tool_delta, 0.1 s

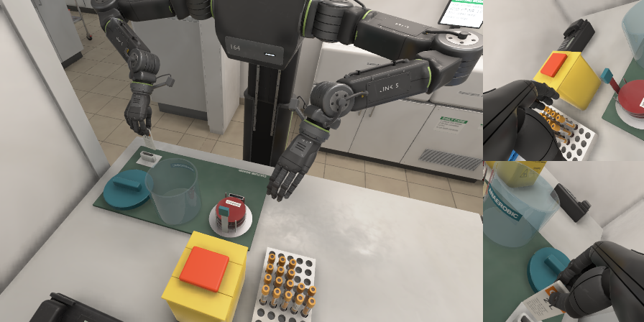R -285 556 657, 0 100 -1, -20 -1 -98, 1, tips 13 31 104, 17 46 105, 3 44 104, -10 41 103, -23 42 92. L 113 484 410, -1 100 0, 66 0 75, 81, tips 13 20 98, 18 -98 99, 3 -99 100, -11 -99 97, -23 -95 80. Base. Camera 711, 1 72 69, 100 -2 0

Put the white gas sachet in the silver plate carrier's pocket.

R560519493499500498499t501511496i500492497m500498499r500498499l501501499 L499499501500500500500t500501499i500499500r500500500l500499499 B500500500
